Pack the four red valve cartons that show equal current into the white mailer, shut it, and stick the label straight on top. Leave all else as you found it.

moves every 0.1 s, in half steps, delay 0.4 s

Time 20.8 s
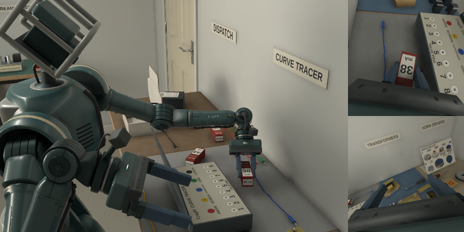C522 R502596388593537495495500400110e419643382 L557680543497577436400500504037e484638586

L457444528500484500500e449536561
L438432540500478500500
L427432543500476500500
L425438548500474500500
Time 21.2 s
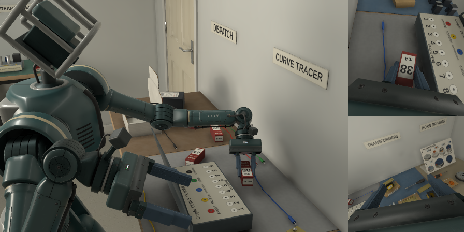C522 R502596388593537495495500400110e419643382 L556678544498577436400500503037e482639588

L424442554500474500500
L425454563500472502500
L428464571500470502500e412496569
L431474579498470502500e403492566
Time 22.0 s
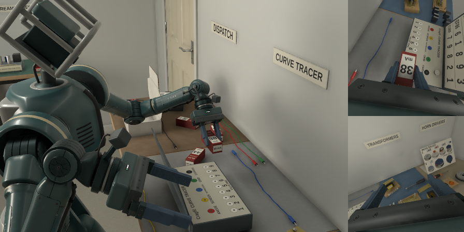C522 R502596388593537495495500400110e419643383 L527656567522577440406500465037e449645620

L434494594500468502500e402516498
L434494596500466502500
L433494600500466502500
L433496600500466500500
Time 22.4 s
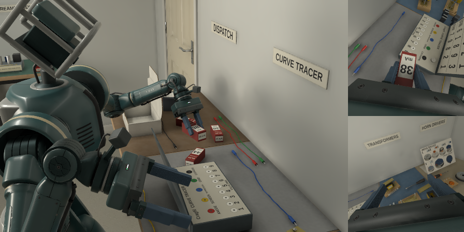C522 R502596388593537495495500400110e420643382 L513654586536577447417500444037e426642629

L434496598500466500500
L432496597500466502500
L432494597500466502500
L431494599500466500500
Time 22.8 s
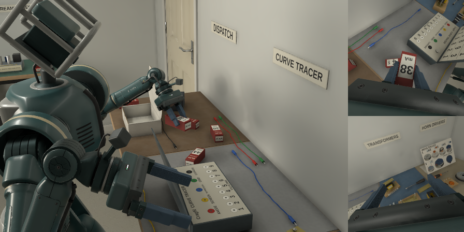C522 R502596388593537495495500400110e419643383 L500652606548577457433500426037e409648624

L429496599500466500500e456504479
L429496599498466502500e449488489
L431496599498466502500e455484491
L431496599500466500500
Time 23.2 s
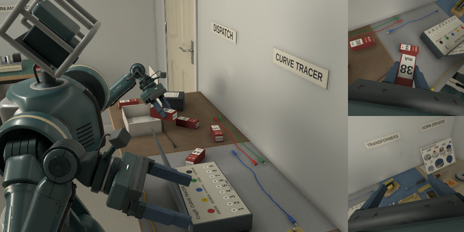C522 R502596388593537495495500400110e419643383 L486651626557577470453500412037e398651618

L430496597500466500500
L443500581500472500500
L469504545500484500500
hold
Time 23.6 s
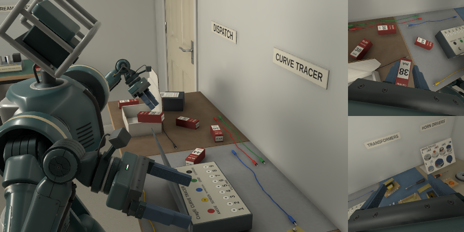C522 R502596388593537495495500400110e419643383 L472649647562577484475500403035e390649616

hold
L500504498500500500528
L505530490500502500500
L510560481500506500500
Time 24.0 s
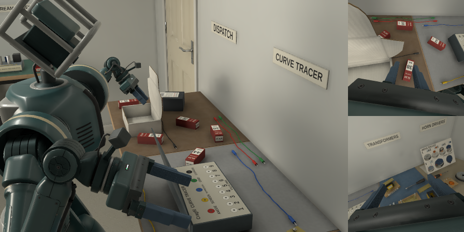C522 R502596388593537495495500400110e419643383 L464649657564577492488500401035e387648615

L511578475500508500500
L511578475500506500500
L511576473500506500500
L511572475500506500500
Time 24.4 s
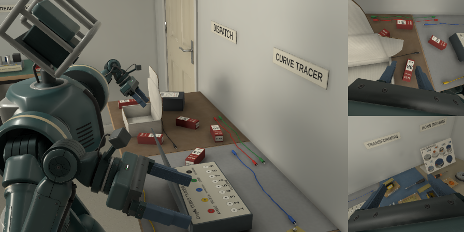C522 R502596388593537495495500400110e419643383 L465655655564577491486500401060e387651613

L508546485
hold
L500500500
hold
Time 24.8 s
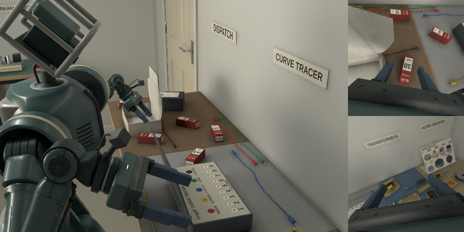C522 R502596388593537495495500400110e419643383 L467671650563577488481500402063e385656606

L500504498
L509524493
L519546488500502500500
L523560490e516522482
L521564492500500500486
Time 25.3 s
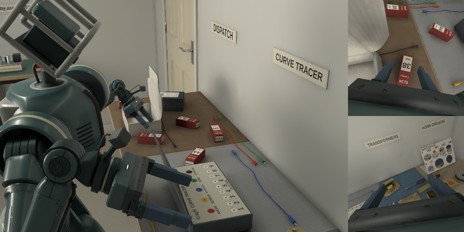C522 R502596388593537495495500400110e419643383 L468674649563577487481500402063e385657605

L515556495
L508544497
L504524498
hold
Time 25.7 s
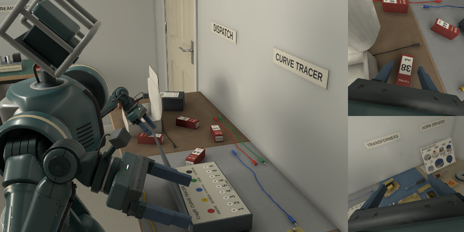C522 R502596388593537495495500400110e419643383 L472685647563577487480500402058e388661601

L500500500
L500500500500500500486
hold
hold
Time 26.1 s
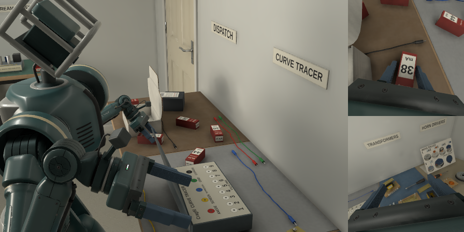C522 R502596388593537495495500400110e419643383 L473691647563577487480500402049e388662600

hold
L500494500
L500460500
L500428500
L500440500
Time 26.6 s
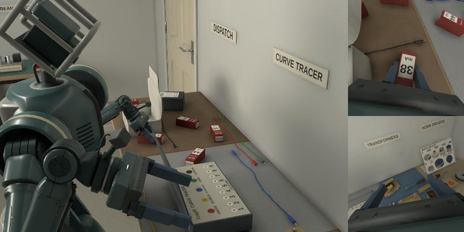C522 R502596388593537495495500400110e419643383 L473691647563577487480500402037e388662600

L500476500
L500496500500502500500
hold
hold
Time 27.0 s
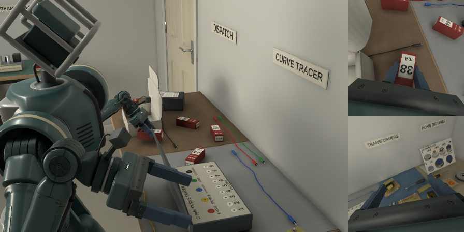C522 R502596388593537495495500400110e419643383 L473681647563577487480500402037e387659603

L483464510500496500500e495494506
L465428523500492500500e490484515
L454414533500490500500
L456428540500486500500
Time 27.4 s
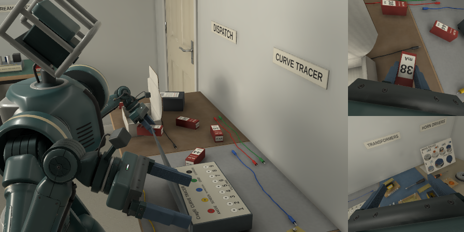C522 R502596388593537495495500400110e419643383 L473680647563577487480500402037e387659603

L464454555500480500500
L475478568500474500500
L485500583500468500500
L492514592500464500500
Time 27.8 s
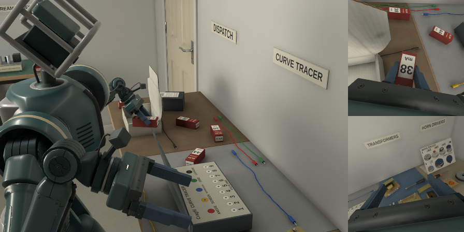C522 R502596388593537495495500400110e419643383 L465665653564577491487500401037e385655607

L494522596500462500500e524498519
L495522590502464500500e524500517
L496514556502476500500
hold
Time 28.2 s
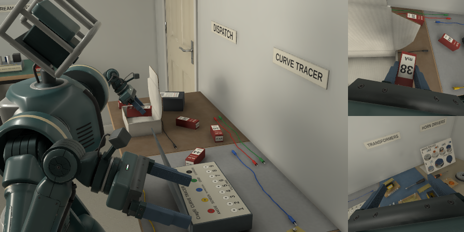C522 R502596388593537495495500400110e419643383 L461663667564577503505500400037e386652611

L500500502
hold
L502506500
L508532497
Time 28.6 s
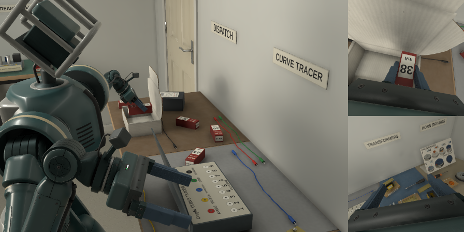C522 R502596388593537495495500400110e419643383 L460667682562577516525500403037e390652613

L515562495
L514582497
L508584499500498500500
L506572499
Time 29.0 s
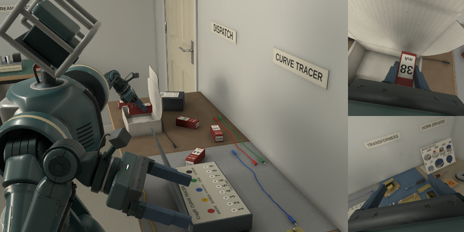C522 R502596388593537495495500400110e419643383 L461667682562577517525500403037e390653613

L504554498500500500509e514518485
L502530498
hold
hold
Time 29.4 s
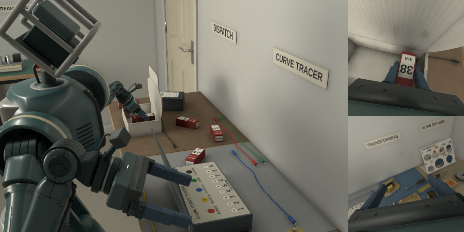C522 R502596388593537495495500400110e419643383 L463684681562577517526500403037e391657609

hold
hold
L498458500
L494420497
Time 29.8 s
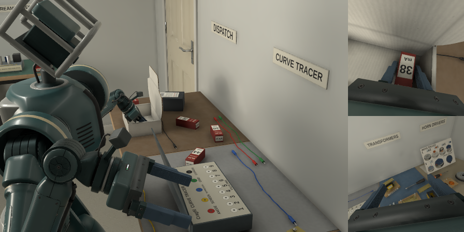C522 R502596388593537495495500400110e419643383 L464689681562577517526500403046e393659607

L496410483500496500500
L497430468500490500518
L504458444500480500500e483518466
L508482424500474500500e485532446
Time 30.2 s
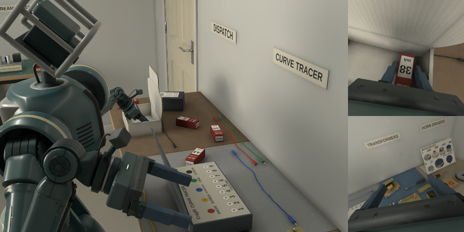C522 R502596388593537495495500400110e419643383 L463681681562576517526500403046e391657609

L515498411500470500500e489538434
L519504410500466500500e497536435
L530506421498466500500e513534449
L543506438498468500500
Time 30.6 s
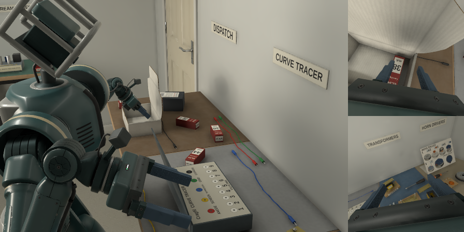C522 R502596388593537495495500400110e419643383 L464671670559577525538500407064e387659603

L558506460498468500500
L571504475500468500500
L587500495500468500500e579510536
L597500510500470500500e571484572
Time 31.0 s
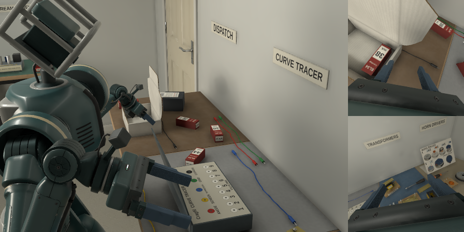C522 R502596388593537495495500400110e419643383 L470672653552577538559500419064e389666592

L603500517500470500500e557450608
L603500519500470500500e558424623
L603500519500470500500e577416609
L603500519500470500500e598424581
